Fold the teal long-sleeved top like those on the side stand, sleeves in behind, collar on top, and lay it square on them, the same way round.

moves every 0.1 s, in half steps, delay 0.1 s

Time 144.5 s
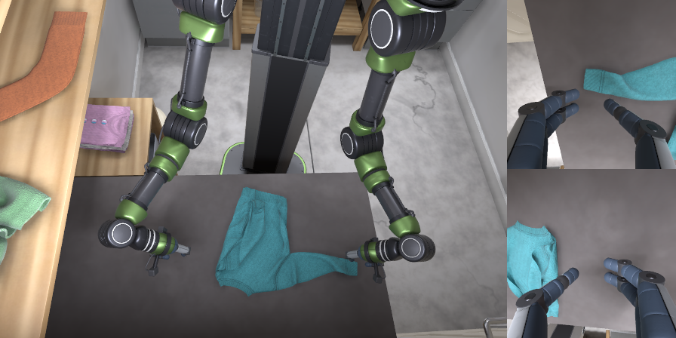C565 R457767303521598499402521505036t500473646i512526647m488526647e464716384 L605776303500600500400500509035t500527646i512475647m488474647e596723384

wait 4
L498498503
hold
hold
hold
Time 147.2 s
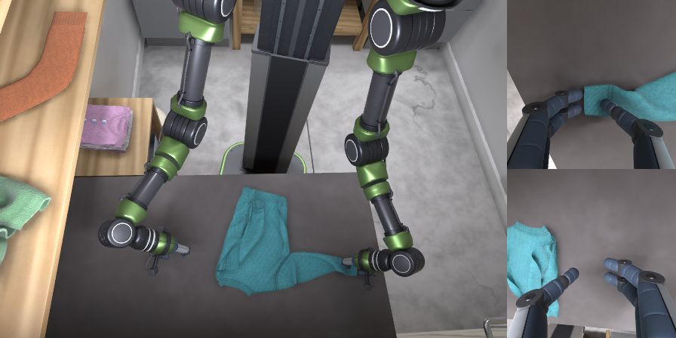C565 R457767303521598499402521505036t500473646i512526647m488526647e464716384 L606793299500600500403500523026t500521645i512479646m488479646e598721377

Lt500499501
Lt500498499i500503499m500503499
Lt500498500i500502500m500502500
hold
Lt500494499i500504499m500504499
Lt500490497i500507498m500507498
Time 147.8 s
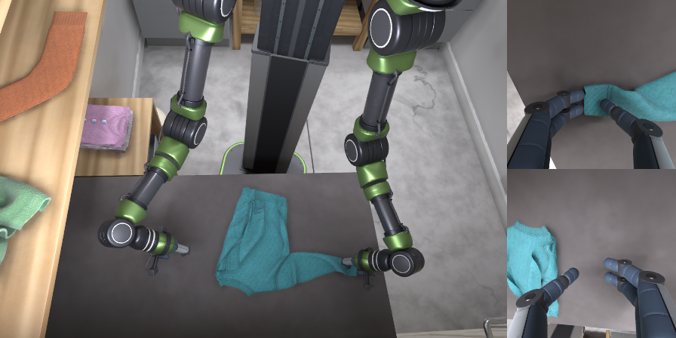C565 R457767303521598499402521505036t500473646i512526647m488526647e464716384 L605793299500600500403500523021t500520645i512482646m488482646e598721377

Li500507498m500507498
Lt500492498i500506499
Lt500495499i500504499m500504499
Li500503499m500503499
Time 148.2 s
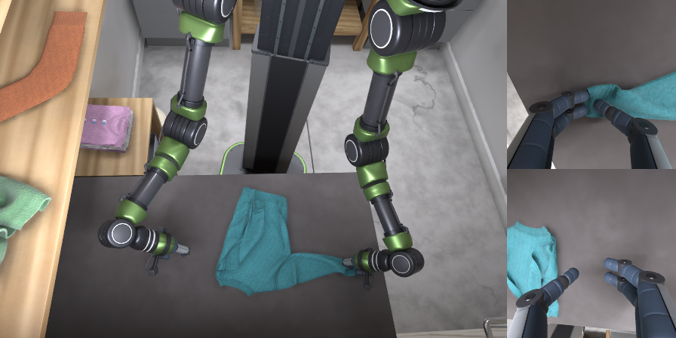C565 R457767303521598499402521505036t500473646i512526647m488526647e464716384 L606793299500600500403500523006t500511642i512488644m488488644e598721377

Lt500497499i500503499m500504499
Lt500497500i500503500m500503500
hold
L500498503t500498500i500502500m500502500
Lt500497500i500503500m500503500
L500498503
Lm500503499
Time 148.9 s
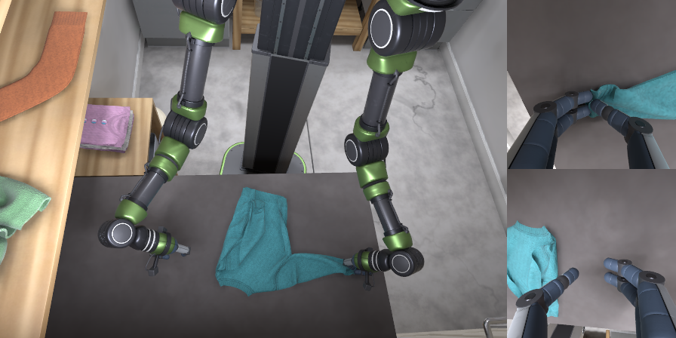C565 R457767303521598499402521505036t500473646i512526647m488526647e464716384 L606793299500600500403500523000t500507642i512493644m488493644e598721377

L500496500t500496499i500504499m500504499
hold
hold
Lm500504499
Li500504499
hold
Lt500495498
L500500503i500504498
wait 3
L499494502497504498500
L498488503494508495500
